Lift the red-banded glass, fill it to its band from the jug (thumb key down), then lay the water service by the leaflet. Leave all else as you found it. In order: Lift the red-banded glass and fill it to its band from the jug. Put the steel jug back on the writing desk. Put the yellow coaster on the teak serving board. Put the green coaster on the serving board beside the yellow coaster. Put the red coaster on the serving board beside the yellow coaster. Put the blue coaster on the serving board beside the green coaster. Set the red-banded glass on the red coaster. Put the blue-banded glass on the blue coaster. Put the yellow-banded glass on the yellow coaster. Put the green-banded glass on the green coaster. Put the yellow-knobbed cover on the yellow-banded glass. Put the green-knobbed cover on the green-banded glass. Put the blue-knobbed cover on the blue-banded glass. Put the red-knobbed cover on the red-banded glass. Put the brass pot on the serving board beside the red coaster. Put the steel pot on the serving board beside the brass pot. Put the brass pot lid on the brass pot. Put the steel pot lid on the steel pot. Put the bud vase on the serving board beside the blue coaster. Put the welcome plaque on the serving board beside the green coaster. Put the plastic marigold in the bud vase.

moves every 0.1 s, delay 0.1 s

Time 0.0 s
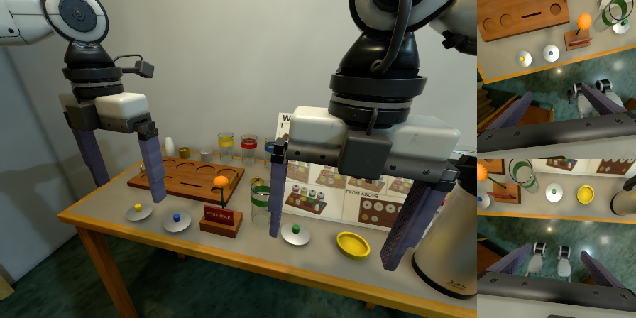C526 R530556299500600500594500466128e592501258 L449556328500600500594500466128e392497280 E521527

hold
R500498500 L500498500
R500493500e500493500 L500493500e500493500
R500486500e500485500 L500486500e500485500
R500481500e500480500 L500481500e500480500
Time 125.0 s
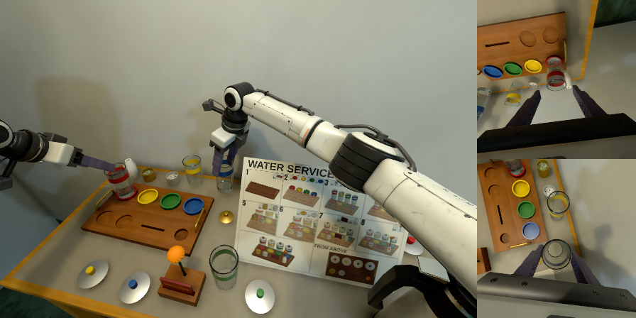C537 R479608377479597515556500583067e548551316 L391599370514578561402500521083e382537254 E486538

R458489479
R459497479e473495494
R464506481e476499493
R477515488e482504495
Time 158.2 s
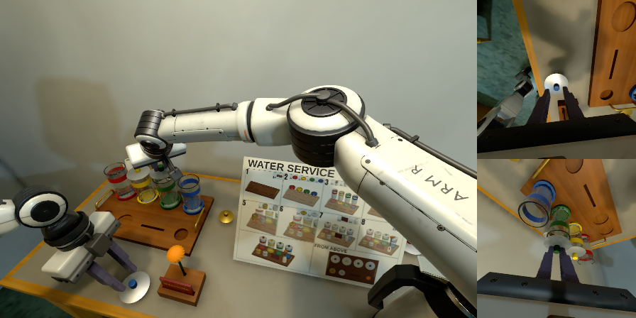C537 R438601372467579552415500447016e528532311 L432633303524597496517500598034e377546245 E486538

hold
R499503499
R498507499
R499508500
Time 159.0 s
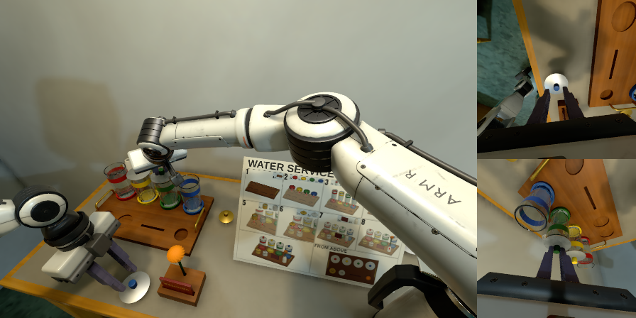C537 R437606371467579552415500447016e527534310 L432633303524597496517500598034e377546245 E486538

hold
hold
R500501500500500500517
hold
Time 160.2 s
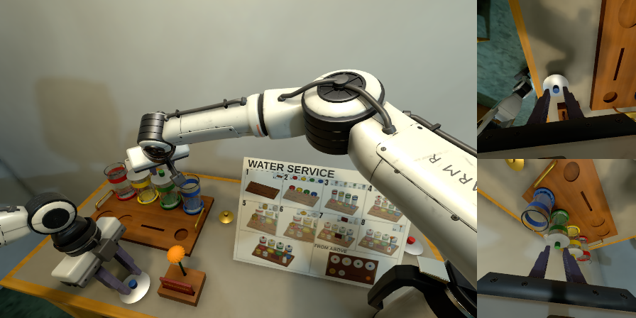C537 R443596365467578553414499449033e538523313 L434640303524597495517500598034e378549248 E486538

R545475493496514508500e544475503 L501503499500500500467
R549477495495516508500e544477500 L500500500
R549477494495517508500
R549477494495517509500
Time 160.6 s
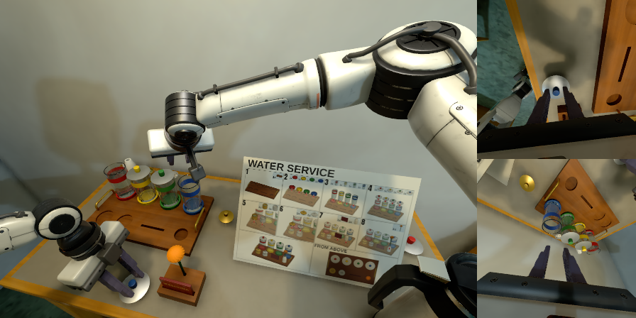C537 R463585362470577556406486469033e558513314 L435641303524597495517500598026e378550248 E486538

R550478495495517509500
R550477495495517508500
R549477495495517508500e542489487
R549478495496517508500e542490484
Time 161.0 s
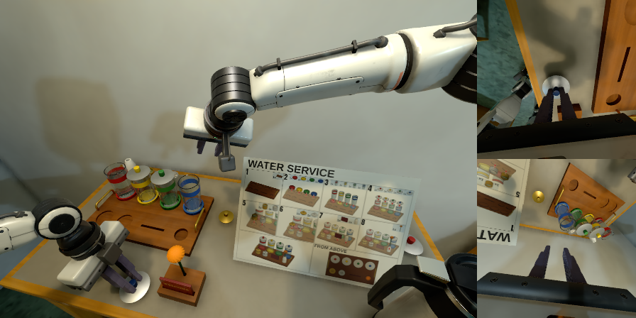C537 R487574360474577558405469498033e578508310 L435641303524597495517500598017e378550248 E486538

R550478495496517508500e542495483
R550477494495517508500e542498481
R549477494495517509500e540500479 L500498500
R549478494495516509500e539503477 L501487501
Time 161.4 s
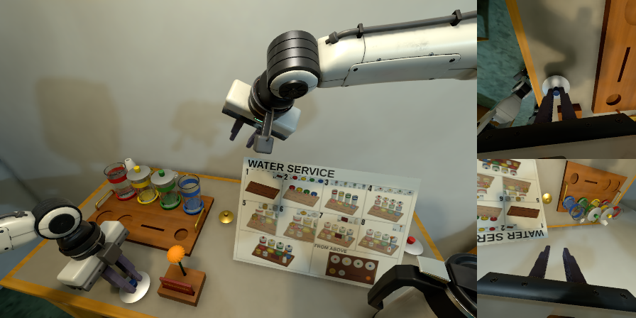C537 R507565358478578559411459520033e597507302 L435641303524597495517500598017e378549248 E486538

R550480494495516508500e538506476 L502474505500498500500
R551483492495517509500e537510474 L506466515500494500500
R551487490495516510500e537514471 L511464525500491501500
R552491489495515510500 L515465532500488501500
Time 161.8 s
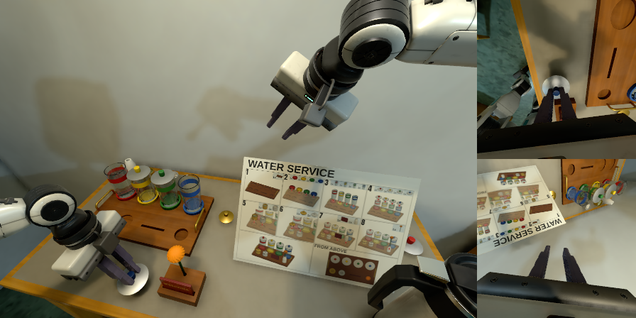C537 R529556355480579558426449543033e615512290 L436629307524597497511500599017e379544251 E486538

R553495487495515510500 L516466535500487500500
R552500485494515511500 L516468536500487500500
R552503484494515511500 L516468536500486500500e519485522
R553506484494514511500 L515468536501486500500e520482521
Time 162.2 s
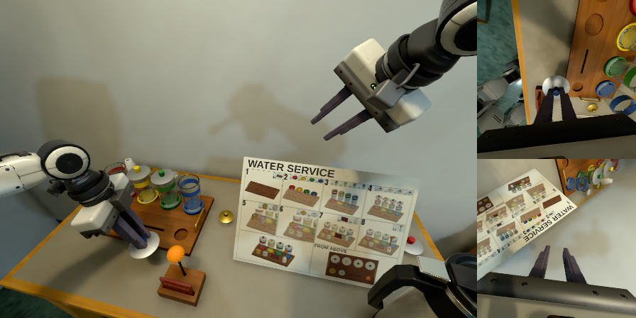C537 R551555349480580557447443562033e630525275 L443615323524597501491501600017e387538261 E486538

R552507483495513511500 L515468536501486500500
R551507482495513511500 L516470537500486500500
R551507482494514512500 L517472539500486500500
R552508483494514512500 L517479541501485500500
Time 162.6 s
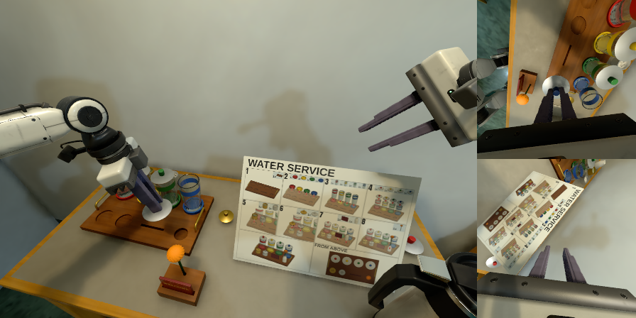C537 R577558341476581554474441577033e637543258 L451599341523597506467502594017e399532271 E486538

R552509484495513511500 L518488543501484500500
R549512485494513511500e498532473 L518501544501483501500
R546517486494514512500e495529476 L518512542501484501500
R542524489494514512500e494526477 L514516534502487501500
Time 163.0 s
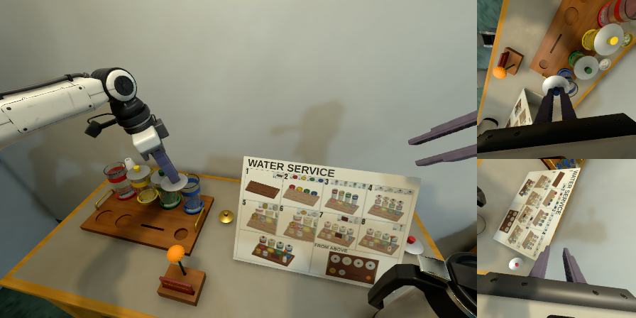C537 R596562335473580553498444583033e637558245 L458597358521597511447502585017e418533282 E486538

R538529490493513511500e494521479 L508515523502491500500
R533535493493513511500e493518480 L503509512
R528541496493513511500e493516481 L501504504501499500500
R524547498492513511500e493514484
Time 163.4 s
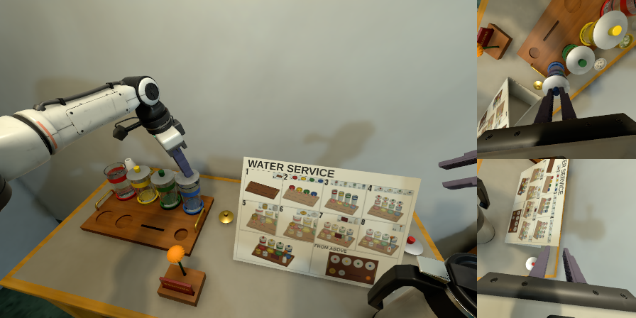C537 R614579332468580550527457586033e634567236 L461602366520597515438501579017e426536285 E486538

R521550499492513511500e494511487
R520550500493512510500e494511489 L499500500
R519550500493512510500e494511493
R519550500493512511500e495509497
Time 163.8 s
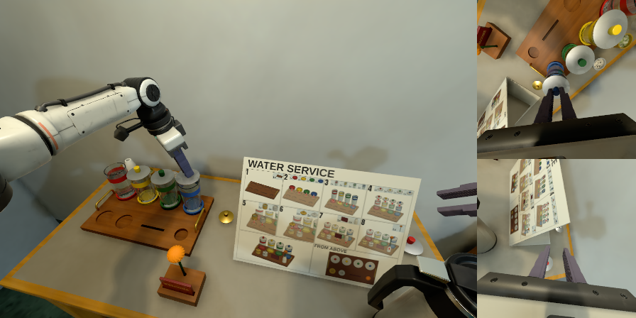C537 R622599331464581547547472584033e631572231 L461602366519597515438500579017e426535285 E486538

R519550500493513511500e496508500
R519550500492513510500e496509504
R519548500493512509500
R515539500494510508500
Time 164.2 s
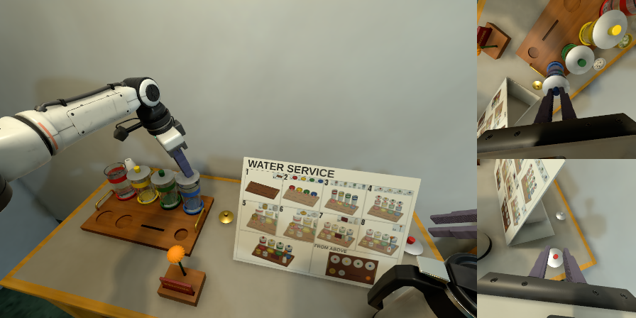C537 R631624332458579545567493574033e629576233 L461602366519597515438500579017e426536285 E486538

R511528500496507506500
R506515500498504502500
hold
R500500500 L500500500
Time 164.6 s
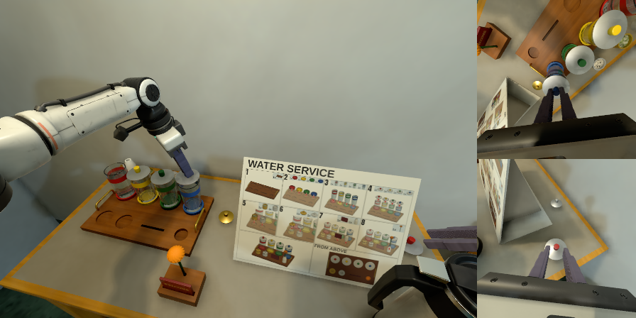C537 R634632332457579544572500570033e629577235 L461602366519597515438500579017e426536285 E486538

hold
hold
L500504500
L501507500
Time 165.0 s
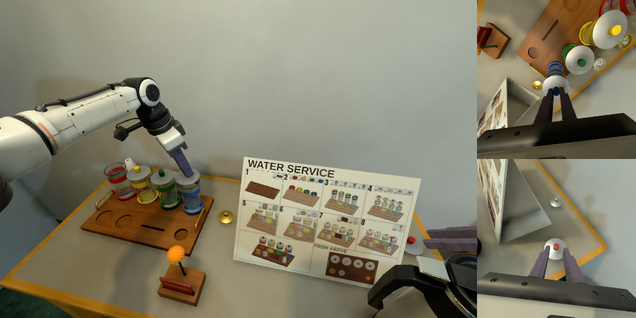C537 R634632332457579544572500569033e629577235 L461603366519597515438500579017e426536285 E486538

L501508500
L500508500
L500508500
L499508501
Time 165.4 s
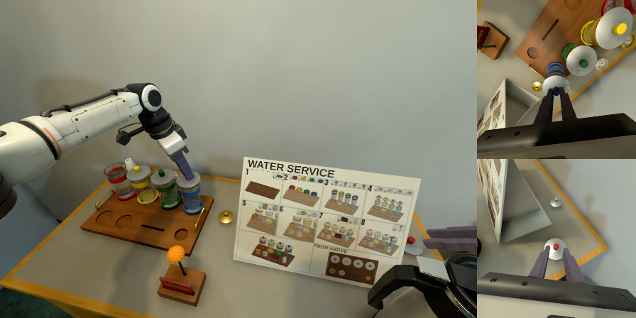C537 R634632332457579544572500569033e629577235 L461607366519597515438501579017e426538285 E486538

hold
hold
R495508505
R490517510
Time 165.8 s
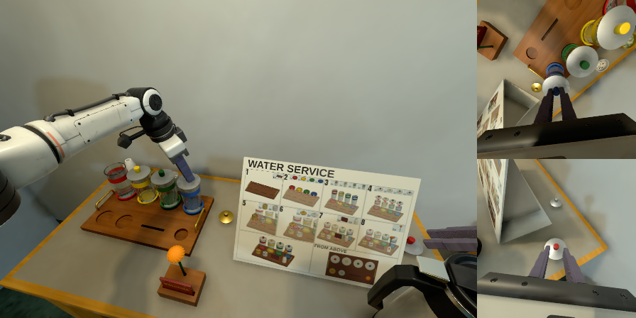C537 R633633333457579544572500570033e629577236 L461608367519597515438500579017e426539285 E486538

R490519512
R491517510
R495510506
R498504502
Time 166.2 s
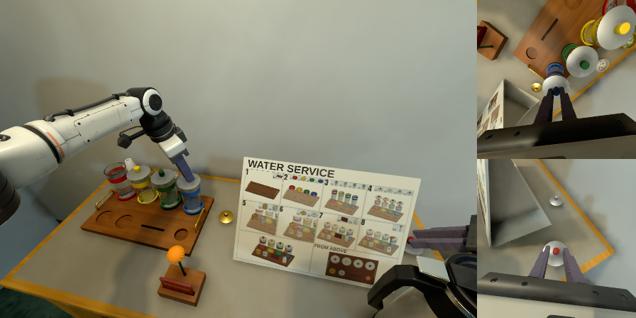C537 R629640337457579544572500570033e628579239 L461608367519597515438500579017e426538285 E486538

hold
R500500499500500500467 L500501500500500500517
hold
hold
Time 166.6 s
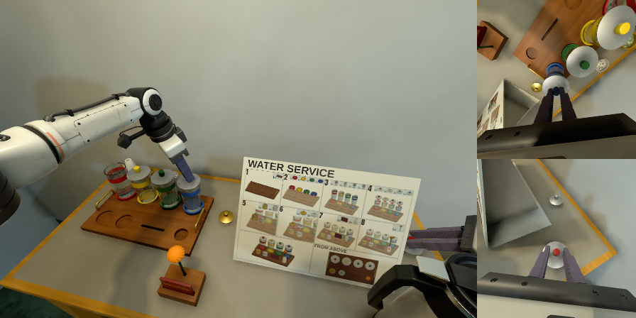C537 R629640337457579544572500569033e628579238 L461608367519597515438500579017e426538285 E486538

hold
hold
hold
R500498500 L500498500
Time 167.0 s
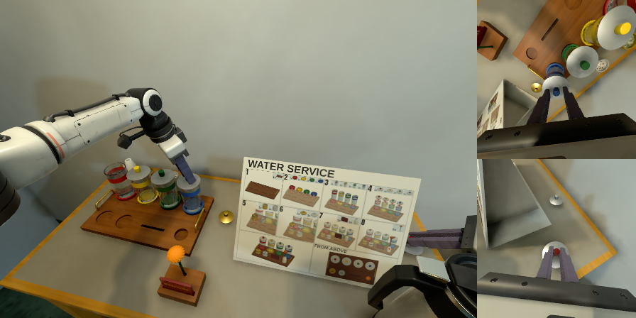C537 R629640337457579544572500569016e628579238 L461608367519597515438500579034e426539285 E486538

R499485502e501498500 L498489498
R498470505 L495478496
R494460513500503500500 L490470495500499500500
R489457523500505501500 L485468493500498500500
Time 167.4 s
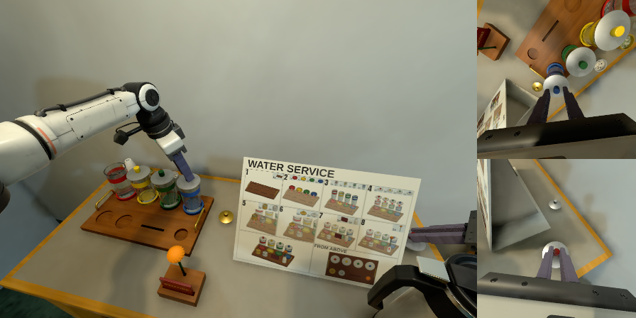C537 R629631338458579545572500569016e630576239 L459601365519597515438500579034e422534284 E486538

R486457529500506501500e508486516 L477469491499496500500
R485457532500506500500e510479518 L470472490499494500500e475481488
R484457532500507500500e514464517 L468473489500493500500
R481459530500507500500e514456516 L469474489500493500500
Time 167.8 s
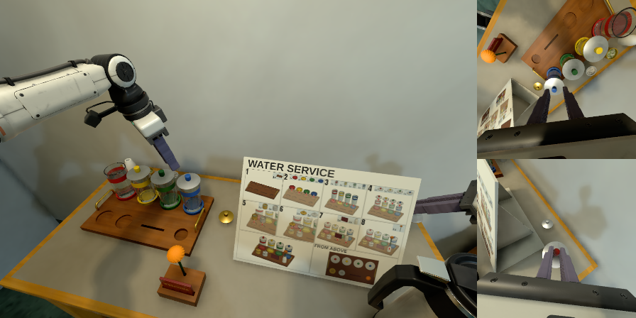C537 R622612351462579548579500562016e634565246 L448588361518597516433500574034e411526278 E486538

R475462529501506500500e510458517 L476480491499495500500
R470466529501506501500e506461519 L483486495499497500500
R464471526500506501500e502468521 L491493497
R459475523500505500500e499475522 L498498499500499500500
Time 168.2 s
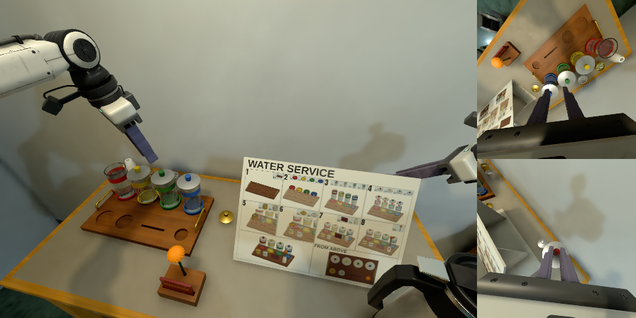C537 R610596364467579552584501554016e637548255 L439580358517597517428500569034e406523274 E486538

R455480520501505500500
R451485517501505500500
R450488515500504500500
R450488515500504501500
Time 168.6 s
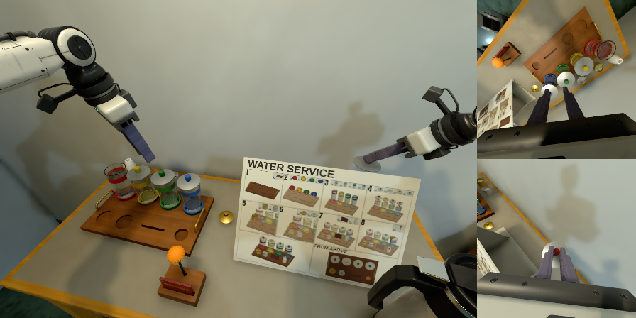C537 R589588372471579554588500547016e634538267 L439580358517597517427500569034e406523274 E486538

R449490514500504501500
R449490512500503500500
R448491511500502500500
R447492509501502501500
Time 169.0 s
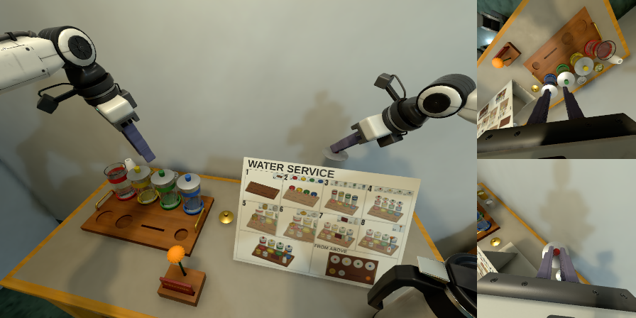C537 R566584377474579555591500542016e627527281 L439580358517597517427500569034e406523274 E486538

R447495507
R447496505e472481529
R446497503500499500500e469481528
R446498501500498500500e468484526
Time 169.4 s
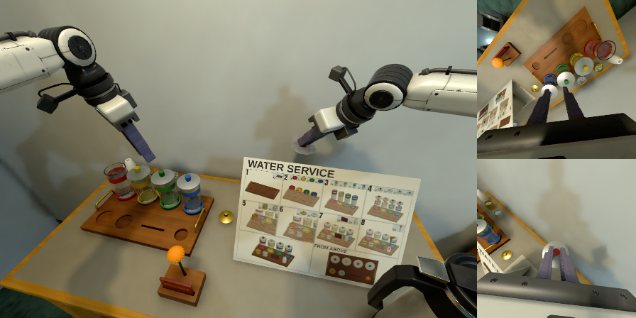C537 R539581380475579556591500541016e614519294 L439580358517597517427500569034e406523274 E486538

R446499500500498500500e466487525
R446499499500498501500e464490524
R445500499500497501500e462492522
R445500500e460493520
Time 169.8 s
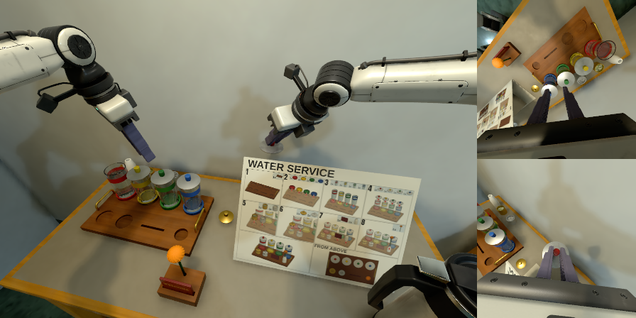C537 R518581379473579555590500544016e597514305 L439580358517597517427500569034e406523274 E486538

R446500500501498500500e458495518
R448500499501498500500e459497515
R457499499500498500500e465499511
R469499500500498500500e475500507
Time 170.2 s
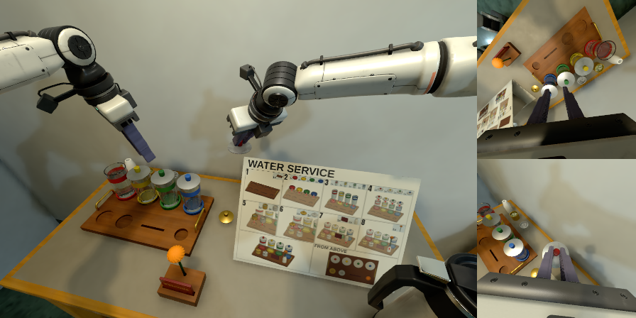C537 R493581379472579554589500547016e579512311 L439580358517597517427500569034e406523274 E486538

R484499500e488500503 L500500500
Re497501501
hold
hold
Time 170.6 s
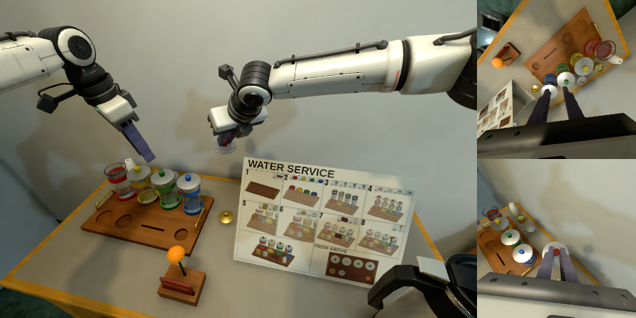C537 R488581379471579554588500548016e575513312 L439580358517597517427500569034e406523274 E486538

R500500500 B500500501
B500500508
B500500521
R499500500 L499500500 B500500536
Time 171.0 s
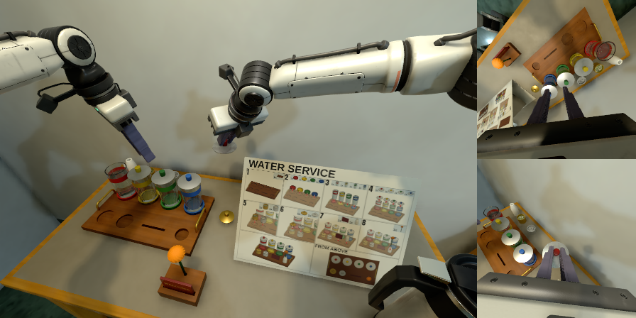C537 R488581379470579554588500548016e575513312 L439580358516597517427500569034e406523274 E486538

R498500500500500500500 L498500499 B500500549
R498500500 L498500499 B500500559
B500500566
B500500569
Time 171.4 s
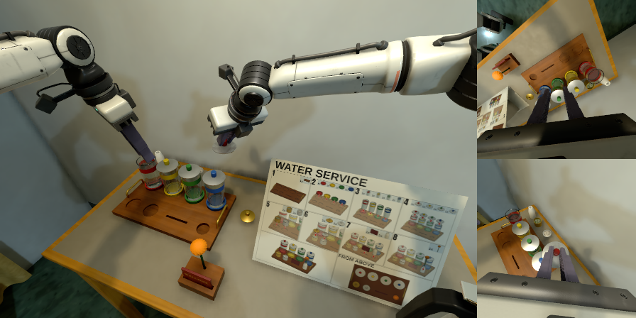C537 R488581379471579554588500548016e572513314 L438580358517597517427500568034e404523271 E486538

R499499500 B500500569
L500500499 B500500566
B500500559
R501500499 L500500500 B500500549
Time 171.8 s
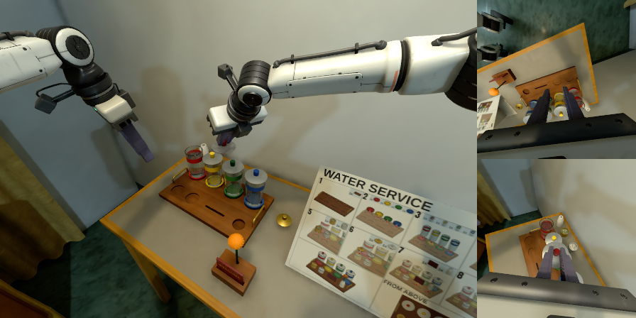C537 R488581379471579554588500548016e573513314 L438580357517597518427500569034e404523272 E486538

L501500501 B500500537
R502500500 B500500523
R502500501 L502500500
R502500501 L502500500
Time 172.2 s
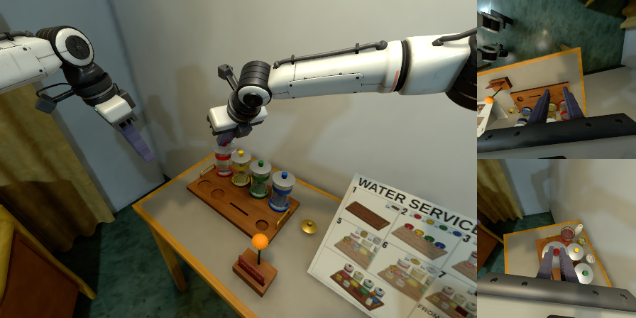C537 R488581379471579554588500548016e576513312 L438580358517597518427500569034e406523274 E486538

hold
hold
hold
R499500512500502500500 L500500500
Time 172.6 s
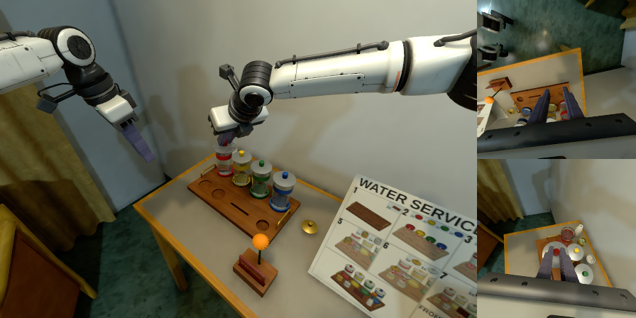C537 R488581379470579554588500548016e576513312 L439580358517597517427500569034e406523274 E486538

R498502526500504500500
R496506536500506500500
R495511542501507500500
R495517542501508500500e466519507
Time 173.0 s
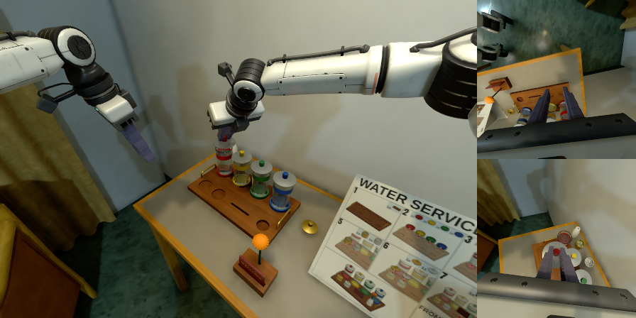C537 R487583391474579555591500541016e566519315 L439580358517597517427500569034e406523274 E486538

R496524540501507500500e464523506
R497529536501506500500
R497530532501506500500
R497526525501504500500
